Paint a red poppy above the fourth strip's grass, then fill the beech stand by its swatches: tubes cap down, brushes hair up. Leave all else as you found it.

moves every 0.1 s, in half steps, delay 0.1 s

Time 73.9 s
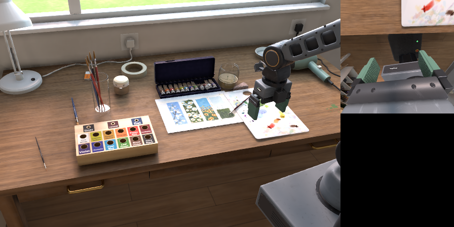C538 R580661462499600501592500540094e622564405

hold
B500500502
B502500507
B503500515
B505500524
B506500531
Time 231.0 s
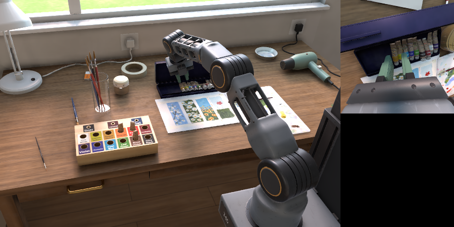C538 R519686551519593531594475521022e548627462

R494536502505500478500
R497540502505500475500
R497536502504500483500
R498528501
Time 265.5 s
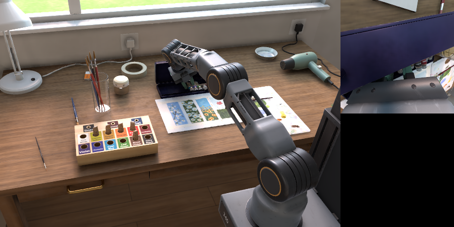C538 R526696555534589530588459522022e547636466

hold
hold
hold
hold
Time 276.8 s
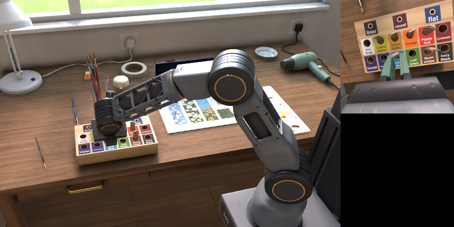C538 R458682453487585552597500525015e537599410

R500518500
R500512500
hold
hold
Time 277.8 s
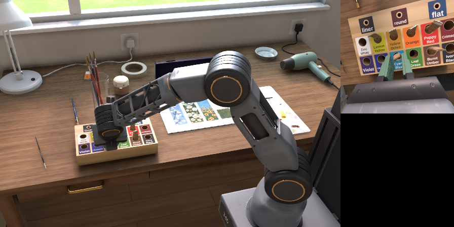C538 R458686453487585552597500525025e536600410

hold
R500490500
R500470500
R504444507499502498500
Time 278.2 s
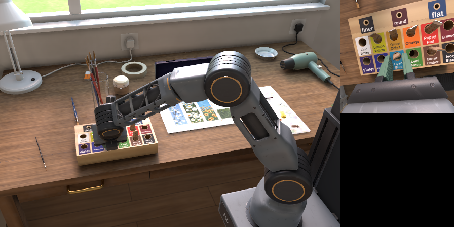C538 R458684453487585552597500525025e537599410

R513422520497502495500
R527412538493504493500
R542414554491506489500
R553432571492506488500
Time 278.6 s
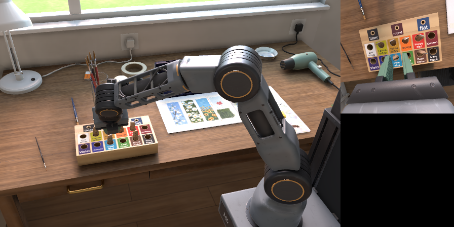C538 R462668458491587549597497523025e544595411

R562460584493504490500
R568486594495504492500
R571502599496504493500
R573508603497504495500
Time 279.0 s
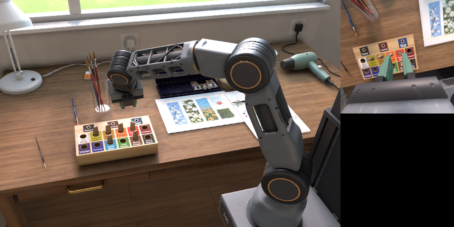C538 R476661476499589545598491520025e549594417

R575510604497504495500
R575510601496504493500
R573510603496502493500
R573510603497502495500
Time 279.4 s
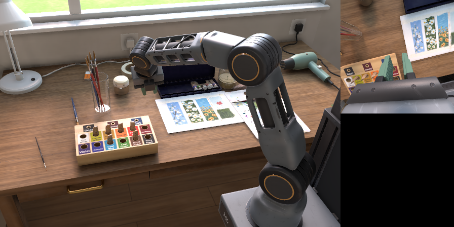C538 R491663498504591542598488518025e552595425

R573510603497504495500
R573510603497504495500
R573512603497504495500
R573512603497504495500
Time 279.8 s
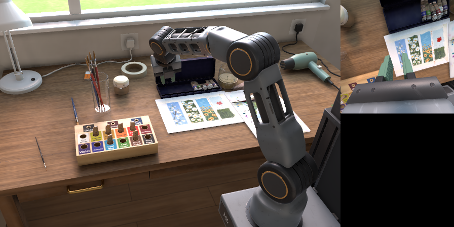C538 R507665520508592539597485516025e554600437

R573512603496504493500
R570520598496504493500
R566536591496504493500
R557558577495506492500
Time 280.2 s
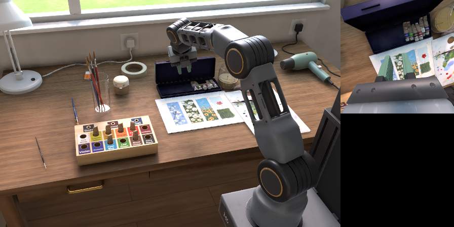C538 R523668541513593535597481514025e555610451

R547578565493508490500
R534576549493506490500
R523558533496504493500
R514532517498502497500
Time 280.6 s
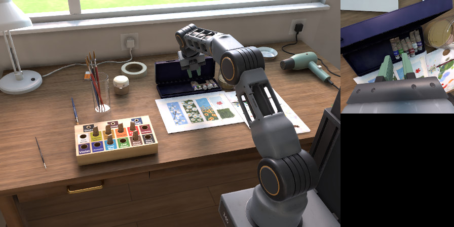C538 R532683554520593529596476511025e554624462

R504514507499502498500
R500504500
hold
hold
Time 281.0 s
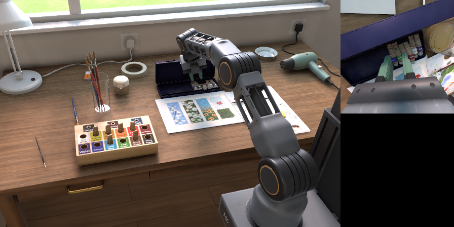C538 R533686555522593528596475510025e554625463

hold
R496510500500498493500
R494522502497496485500
R491536504496494476500
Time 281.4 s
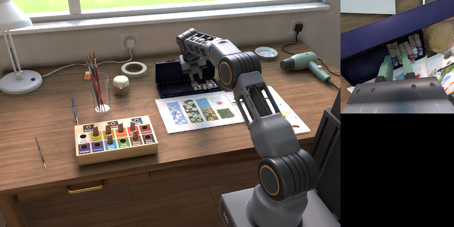C538 R533687555524593528595472511025e552628464

R492540505495494474500
R492538503498496482500
R498528501
R502516499
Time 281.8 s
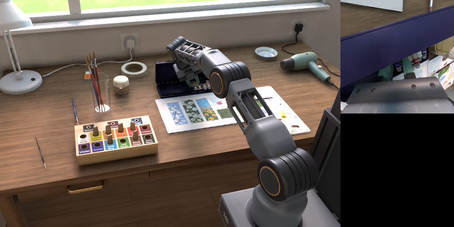C538 R531695556536589527590459515025e549636467

R500508500500500500490
hold
hold
hold
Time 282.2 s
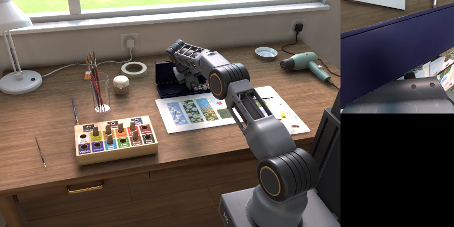C538 R531696556537589527590458515017e548637467

hold
R494498499
R489496498500500500497
R480498494
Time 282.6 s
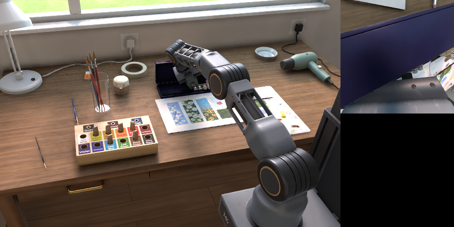C538 R531696556536589527590459515017e548637467

R477500494500500500510
R482500495
hold
hold
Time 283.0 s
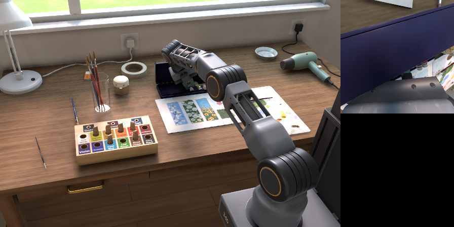C538 R527696554537589527590459515017e546638466

hold
hold
R500500500500500504500
R500500504497500521500
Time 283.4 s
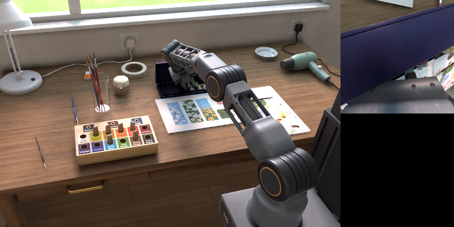C538 R527696554535589527590460515027e547638466

R503502505493500540500
R503506505493500548500
R501508502493500545500
R500508500494500535500
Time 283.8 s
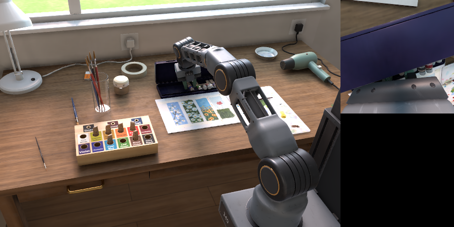C538 R527697555508597523598488516027e554632467

R500506500496500524484
R499504498498500511500
hold
hold
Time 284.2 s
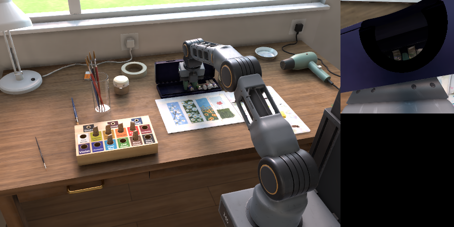C538 R527698555497598521599499517021e556630467

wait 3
R500500500500500500493
hold
hold
R500488500
R501476497
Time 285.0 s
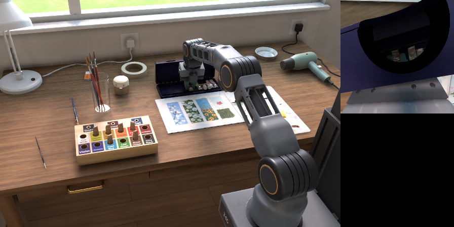C538 R527698555497598521599499517017e556630467

R499462479
R494460454
R488462419500498500500
R484474391498496501500
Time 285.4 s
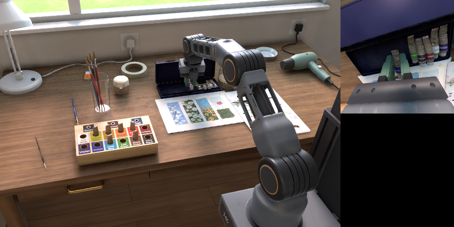C538 R526690546497598521599499517017e557618459

R485484377498496501500
R485494374497496499500
R485500374499496498500
R484504372499496498500
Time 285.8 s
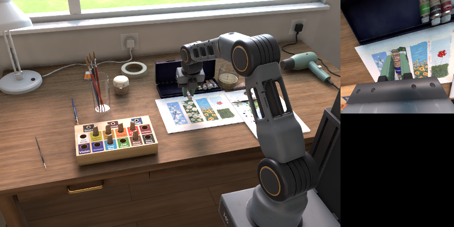C538 R523688520496598521598499520017e559601442

R485508374498496501500
R485510374498496501500
R485516377499496498500
R484524379499496498500
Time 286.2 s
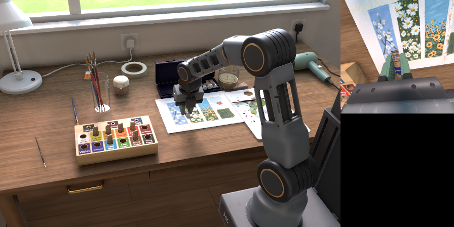C538 R519690494496598521597499523017e561593427

R487532392
R490534411498498501500
R495532444
R499526472498498501510
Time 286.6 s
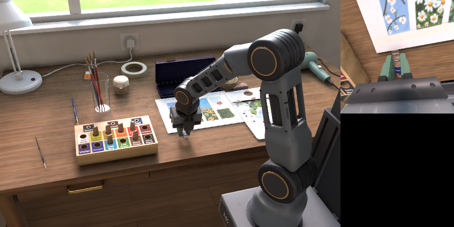C538 R517697475495598521597500524017e562590420

R502516492
R501506497
hold
R500500500497500499500
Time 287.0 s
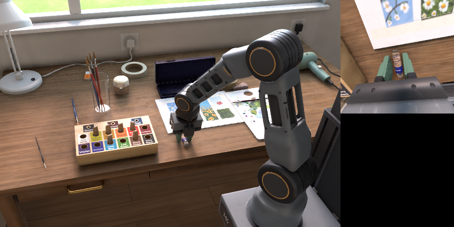C538 R517699474495598520597500525027e561591420

R501500497484500494500
R501500494467500490500
R501498494451500487500
R501494494438500485500
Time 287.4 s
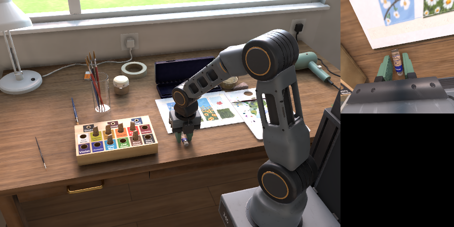C538 R518699473501600499597499525027e558593425

R498492497433500484500
R499492498431500482500
R499492503433500481500
R500492504433502481500
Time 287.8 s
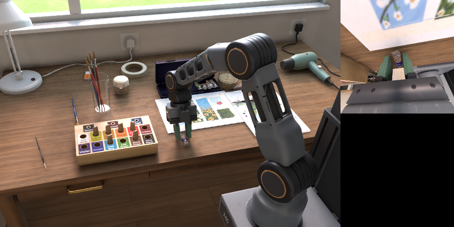C538 R517697473513587453597500525027e551604441

R499494506434500483500
R498496504440500484500
R499498503454500487500
R501498502470500491500
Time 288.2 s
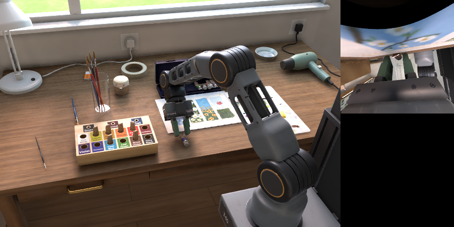C538 R517696474520559422597500525027e545619454

R501500502485500495500
R500500500
hold
hold
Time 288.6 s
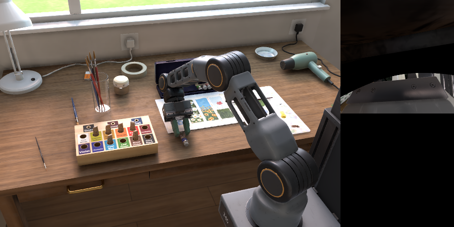C538 R517696474521553418597500525027e544622456

R500500500500500500473
hold
hold
hold
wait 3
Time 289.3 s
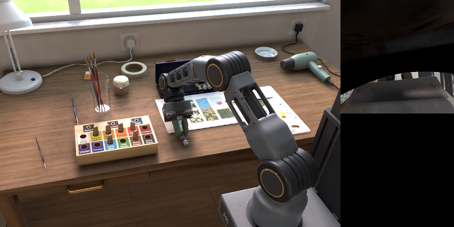C538 R517696474521553418597500525015e544622456

hold
R500500500502500499500
R500492500508500502500
R500480496515500505500
R496464486523500506500
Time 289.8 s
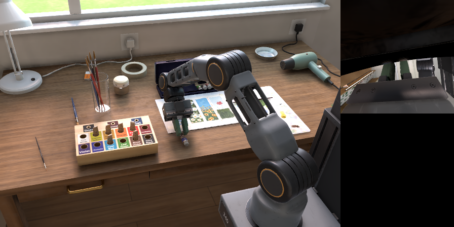C538 R517694474521558421597500525015e545619454

R488458474528500506500
R472460449522500505500
R454468425514500503500
R437474417514500503500
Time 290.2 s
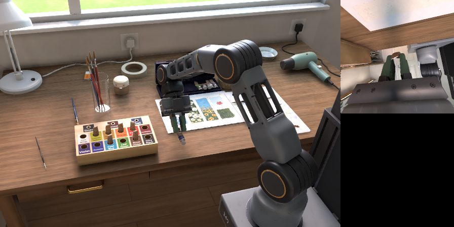C538 R511686464519570431597499525015e547606442

R426476422520500506500
R413478435533500510500
R404478448546500513500
R397476459555500515500
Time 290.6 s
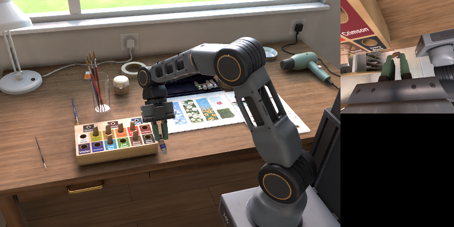C538 R494681450514585449597499526015e545599428

R395476466559500517500
R398476475561500517500
R402476485561500517500
R406474499563500516500
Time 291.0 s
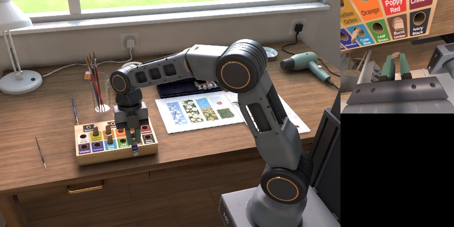C538 R473676444504599490597499525015e543597417

R410478508564500518500
R413480516567500519500
R420484521564500518500
R435498521553500516500
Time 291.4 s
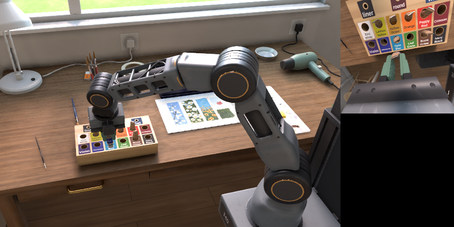C538 R455672446492593535597499524015e538599410

R450512515540498510500
R472522508523498506500
R491524504
R501514502
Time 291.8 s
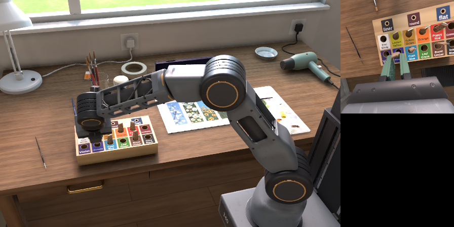C538 R449675448487585551597500525015e533602408

hold
hold
hold
R498506504
R497512509
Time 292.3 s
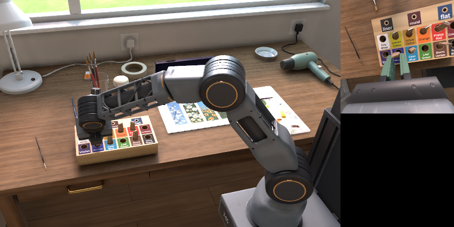C538 R449676448487585551597500525015e532602409

R497512514
R499508513
R498508508
R499510503
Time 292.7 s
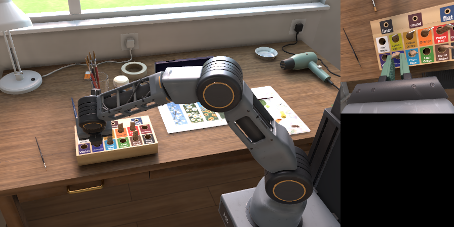C538 R448679450487585551597500525015e531603410

R500516500
R501522497
R501522497
R502522499
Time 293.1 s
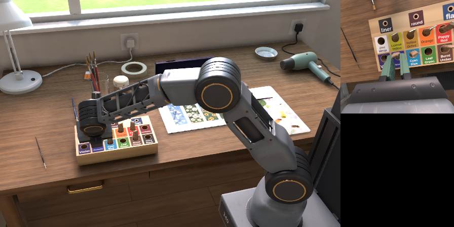C538 R448682450487585552597500525015e530604410

R499522503
R500516500
R500512500
hold
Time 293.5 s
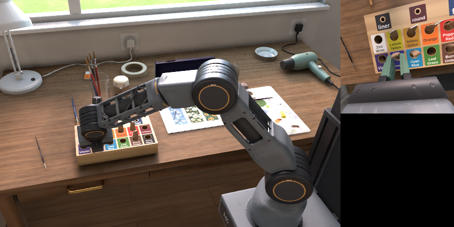C538 R448686450487585551597500525015e529605410

hold
R500500500500500500510
hold
hold
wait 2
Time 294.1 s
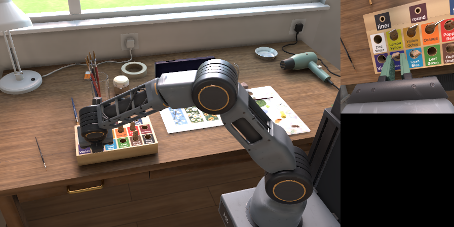C538 R448686450487585551597500525025e529605410

hold
R500496500
R500482500
R501460502
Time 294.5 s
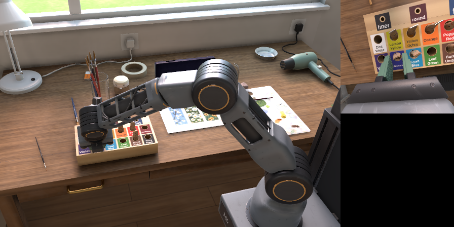C538 R448684450487585551597500525025e530605410

R510434512498502497500
R522416526496502493497
R538412544494500487500
R551422557492500484500
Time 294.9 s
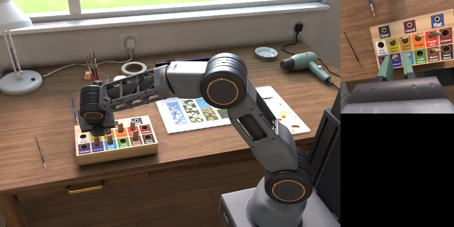C538 R453668455491587549597496525025e536600411

R566446572491500487500
R572470582493502490500
R578490588495502492500
R579504592495502492500
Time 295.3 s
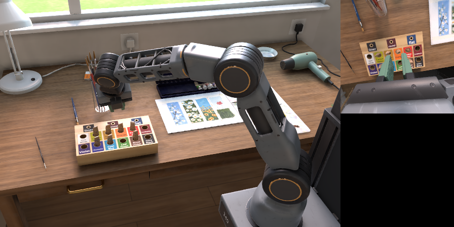C538 R467661472498590544596490525022e544596416

R582510594496500493500
R584510596497500492500
R582508594497502492500
R581510593496502493500
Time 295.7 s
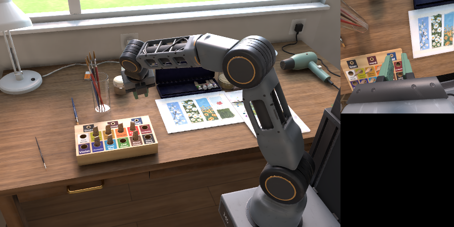C538 R485662492503591542596485525022e549595423

R582510594496502493500
R582508594497500492500
R581510595497500492500
R580510594496502493500
